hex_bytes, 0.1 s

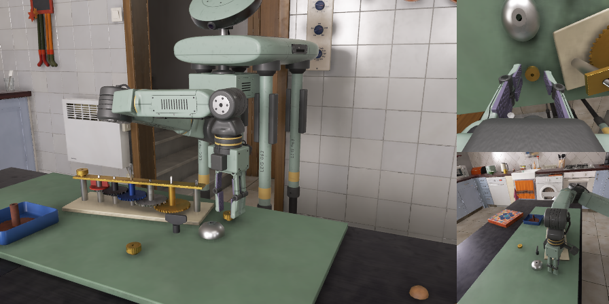R 0 346 880, 0 100 0, -80 0 59, 42. Base. Camera 395, 0 24 97, 100 0 0

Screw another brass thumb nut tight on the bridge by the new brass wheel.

8007FD825800800800FC7800800800
